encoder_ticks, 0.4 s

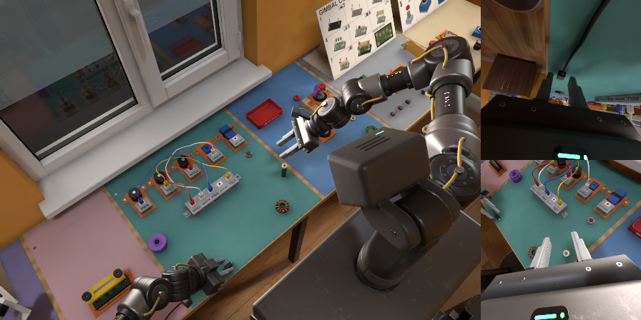R joints 91 63 -124 115 -15 -2 -106, 508 -268 162, 38 60 -71, 85 -53 0, 40. L joints 50 44 -92 110 -31 -8 45, 373 93 22, 0 -70 -71, 100 0 -1, 30. Torso joints 762. Base. Camera 32 243 1130, 46 -33 -83, -64 -77 -5
3088,2767,638,3352,1874,2028,847,40,2614,2544,996,3298,1697,1956,2555,30,762,0,0,2048

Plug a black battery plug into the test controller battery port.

3087,2766,638,3351,1874,2028,846,40,2605,2540,995,3285,1704,1958,2544,30,762,0,0,2048
